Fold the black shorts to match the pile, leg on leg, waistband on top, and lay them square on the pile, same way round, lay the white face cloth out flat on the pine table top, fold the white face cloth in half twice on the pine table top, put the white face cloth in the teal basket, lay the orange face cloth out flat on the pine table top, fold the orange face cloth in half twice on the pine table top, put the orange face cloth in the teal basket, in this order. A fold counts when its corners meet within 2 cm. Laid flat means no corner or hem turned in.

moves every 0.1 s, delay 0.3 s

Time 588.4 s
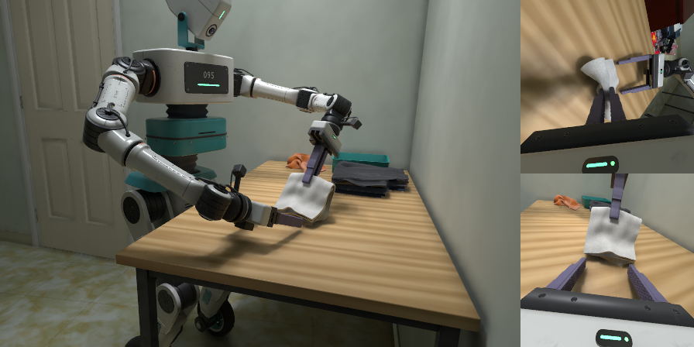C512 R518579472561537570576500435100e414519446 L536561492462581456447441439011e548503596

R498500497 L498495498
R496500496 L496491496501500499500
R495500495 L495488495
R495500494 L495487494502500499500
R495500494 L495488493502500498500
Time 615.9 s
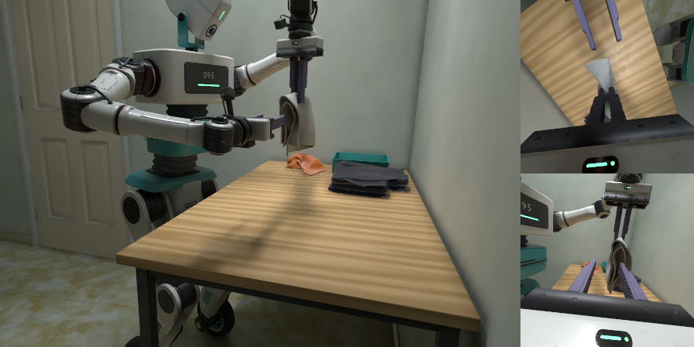C512 R510514490545492589589500455054e406508441 L528504510500600500420500560011e539457581

hold
R501500502
R502499504
R503498507
R504497509e504496499
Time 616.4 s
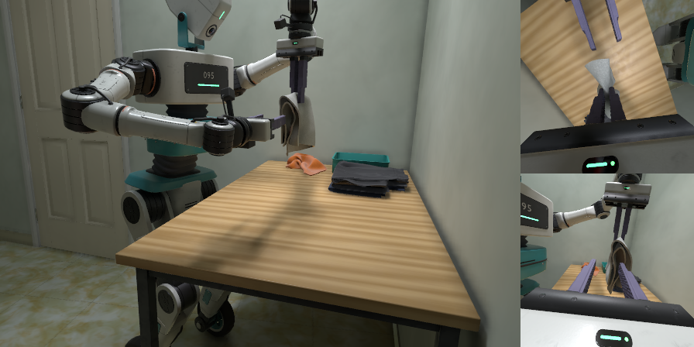C512 R510514490545491589589500455054e406508441 L528504510500600500420500560011e539457581

R505498510501500500500
R506498511
R506499511501500499500
R507499511501500499500
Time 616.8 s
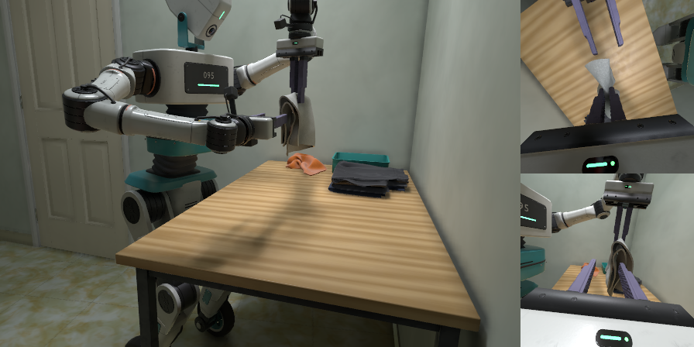C512 R511514493545491589589500455054e407508441 L528504510500600500420500560011e539457581

R507500511502500499500
R506501510502500499500
R506503507504500498500
R505505504505500497500
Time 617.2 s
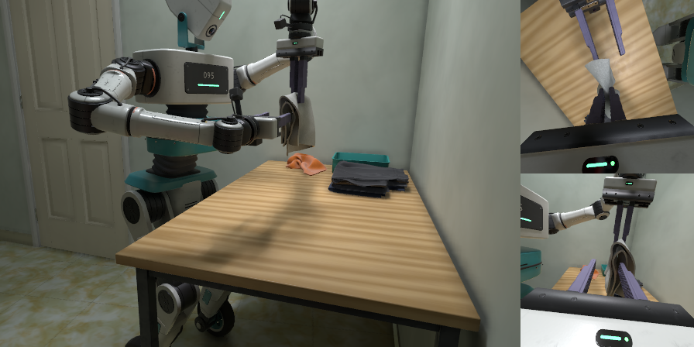C512 R514513498545489589589500455054e410509442 L528504510500600500420500560011e539457581

R504508502506500497500
R503510500506500498500
R502511500505500498500
R501511500505501498500
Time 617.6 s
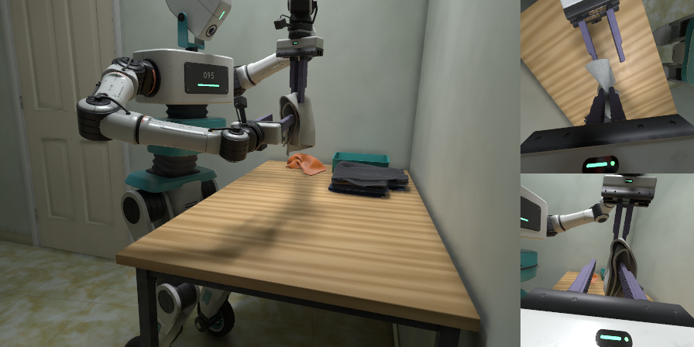C512 R517515501544482588589500455054e413513443 L528504509500600500420500560011e539457581

R501511501505500497500
R501511501505500497500
R501510502505500498500
R501511502505500498500
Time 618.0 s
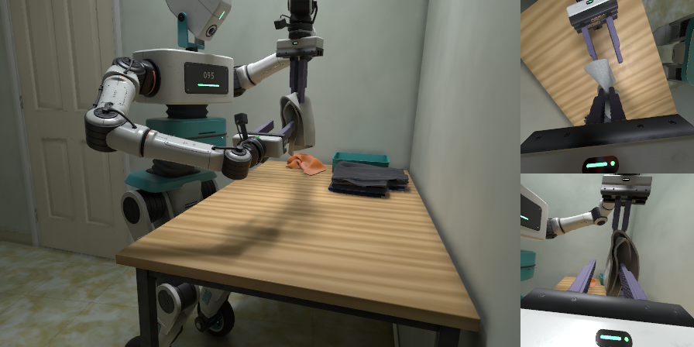C512 R517520501544473586589500455054e415519446 L528504509500600500420500560011e539457581

R501511502504500498500
R501510502504500498500
R500507502503500498500
R500505501502500499500
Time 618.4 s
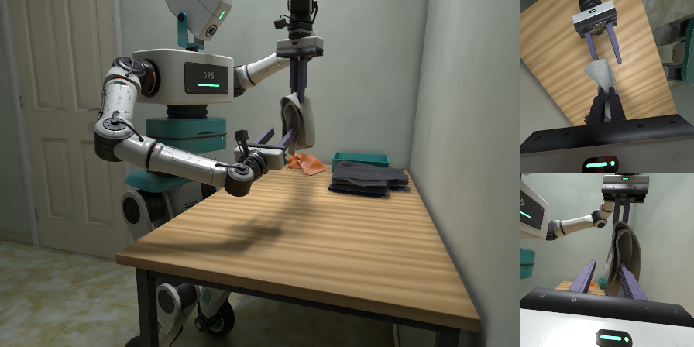C512 R518524502542465584589500455054e418525450 L528504510500600500420500560011e539457581

hold
hold
hold
hold
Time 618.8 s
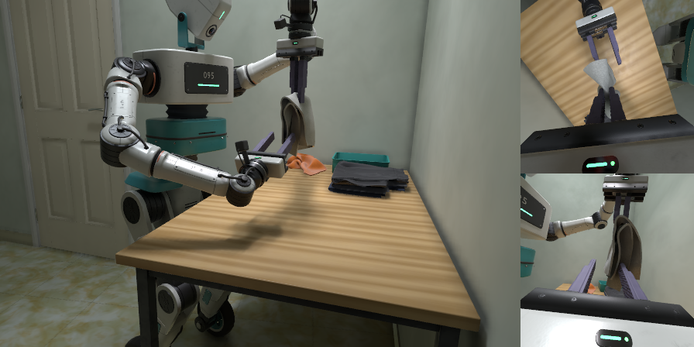C512 R518527502541461582589500455054e419528452 L528504510500600500420500560011e539457581

hold
R502500499500500500490
R503500499500500500479
R504500500
R504500500500500500476
R503500499
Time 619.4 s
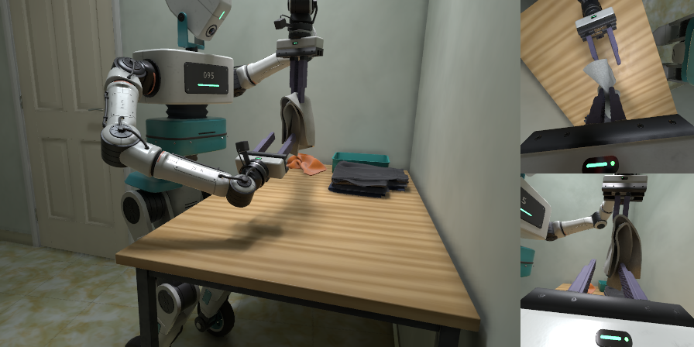C512 R519527502542461582589500455054e420529453 L528504510500600500420500560011e539457581

R503500499500500500490
R504500499500500500490
R504500499500500500494
R503501499500500500494
